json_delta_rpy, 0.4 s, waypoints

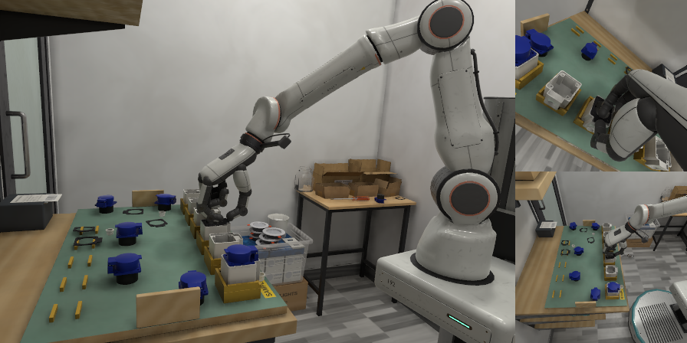R 487 -323 83, -5 2 -100, 99 -14 -5, 0, tips 24 51 155, 26 80 157, 9 62 97, -14 58 87, -30 57 78. Base. Camera 835 445 380, -48 -85 -19, -87 48 5

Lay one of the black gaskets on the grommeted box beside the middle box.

{"arm": {"position": {"x": -0.1, "y": 0.2, "z": -0.1}, "grip": 0.03, "thumb": {"thumb_x": -0.1, "thumb_y": -3.0, "thumb_z": 0.1}, "index": {"index_x": -1.0, "index_y": 6.1, "index_z": 0.1}, "middle": {"middle_x": 0.0, "middle_y": 0.0, "middle_z": 3.0}, "ring": {"ring_x": 0.0, "ring_y": 0.0, "ring_z": 3.0}, "little": {"little_x": 0.0, "little_y": -1.0, "little_z": 3.0}}}
